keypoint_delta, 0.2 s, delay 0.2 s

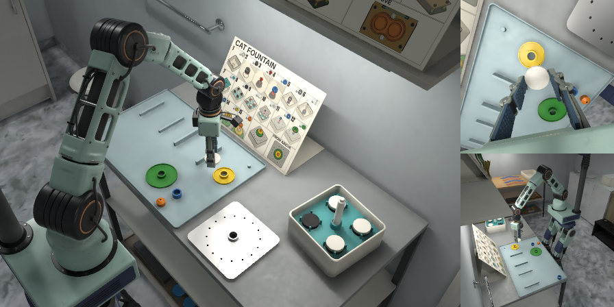R -64 1094 1050, 0 100 0, -9 0 -100, 47. Base. Camera 1205, -1 72 69, 100 1 0

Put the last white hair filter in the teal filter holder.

R569493433486501488514499507 B500500500
